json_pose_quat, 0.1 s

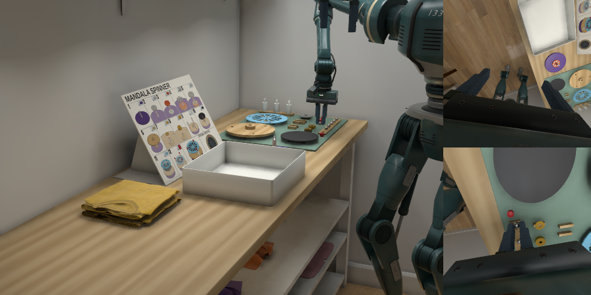R 170 -405 63, 1 -2 -100, 62 -78 2, 12. L 506 51 478, 0 0 -100, 0 -100 0, 110. Base. Camera 1767 1499 668, -50 -82 -28, -86 52 0
{"right": {"position": [0.170, -0.405, 0.063], "rotation": [0.012, 0.944, 0.329, 0.000], "gripper": 0.012}, "left": {"position": [0.506, 0.051, 0.478], "rotation": [0.000, 1.000, 0.000, 0.001], "gripper": 0.110}, "base": [0.000, 0.000, 0.000]}

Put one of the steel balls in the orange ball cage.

{"right": {"position": [0.216, -0.384, 0.071], "rotation": [0.011, 0.944, 0.329, 0.000], "gripper": 0.000}}
